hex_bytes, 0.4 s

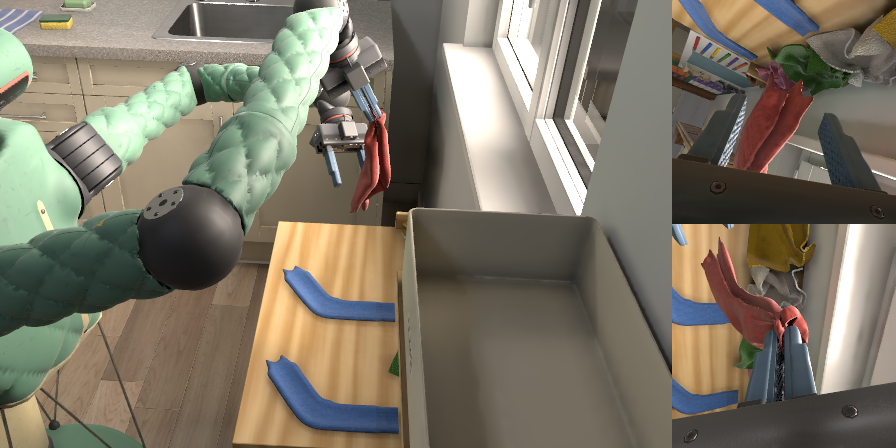R 77 524 1128, 45 88 13, 85 -47 26, 4. L 53 724 1232, 24 57 -78, 91 14 38, 60. Camera 933, 1 56 83, 100 -3 0

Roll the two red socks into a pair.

800800800800800800FC27F67FD8BB81E80679F73A
